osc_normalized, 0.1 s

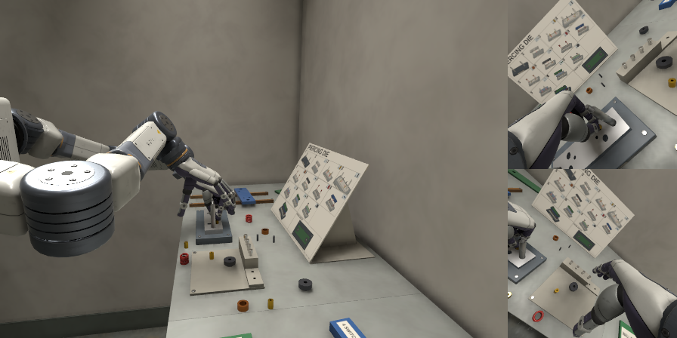R 562 17 944, 1 0 -100, 100 9 1, 96, tips 15 -12 123, 21 106 124, 4 106 125, -13 107 122, -28 104 102. L 599 238 839, 6 -1 -100, -98 17 -6, 0, tips 14 -42 124, 17 -52 126, 6 -44 69, -10 -41 61, -22 -40 55. Base. Camera 555 -724 1209, 16 96 -22, 99 -17 0

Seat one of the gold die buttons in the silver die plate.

[0.000, 0.000, 0.000, 0.000, 0.000, 0.000, -1.00, 0.000, 0.000, 0.000, 0.000, 0.000, 0.000, 0.000, 0.000, 0.000, 0.000, 0.000, 0.000, 0.000, 0.000, 0.000, 0.002, 0.000, -0.029, 0.000, 0.000, 0.000, 1.00, 0.000, 0.000, 0.000, 0.000, 0.000, 0.000, 0.000, 0.000, -0.006, 0.000, -0.003, -0.012, 0.000, 0.000, 0.000, 0.000, 0.000, 0.000]
